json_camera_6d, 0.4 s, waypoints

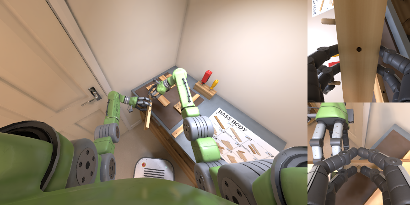R -18 -62 756, -66 36 66, 10 -83 55, 0, tips 19 -8 146, 18 5 146, -18 10 147, -18 -10 147. L -39 25 782, 94 25 21, -31 50 81, 56, tips 19 36 146, 18 -36 146, -18 -36 146, -18 36 146. Base. Camera 793, 0 -55 -84
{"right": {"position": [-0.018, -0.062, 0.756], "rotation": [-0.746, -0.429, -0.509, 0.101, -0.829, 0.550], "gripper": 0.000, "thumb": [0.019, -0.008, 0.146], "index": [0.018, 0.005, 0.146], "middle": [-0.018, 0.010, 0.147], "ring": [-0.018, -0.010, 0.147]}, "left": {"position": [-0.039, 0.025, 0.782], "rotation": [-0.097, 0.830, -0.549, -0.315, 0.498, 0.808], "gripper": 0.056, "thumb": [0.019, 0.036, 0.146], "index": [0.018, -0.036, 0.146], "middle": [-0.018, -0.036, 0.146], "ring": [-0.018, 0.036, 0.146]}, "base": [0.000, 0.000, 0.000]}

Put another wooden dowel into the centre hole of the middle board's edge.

{"right": {"position": [-0.020, -0.056, 0.762], "rotation": [-0.746, -0.429, -0.509, 0.101, -0.829, 0.551], "gripper": 0.000, "thumb": [0.019, -0.006, 0.145], "index": [0.018, 0.000, 0.145], "middle": [-0.018, 0.003, 0.144], "ring": [-0.018, -0.004, 0.145]}, "left": {"position": [-0.039, 0.025, 0.782], "rotation": [-0.098, 0.832, -0.547, -0.315, 0.495, 0.810], "gripper": 0.041, "thumb": [0.019, 0.004, 0.135], "index": [0.018, 0.010, 0.127], "middle": [-0.018, 0.009, 0.129], "ring": [-0.018, -0.010, 0.126]}, "base": [0.000, 0.000, 0.000]}
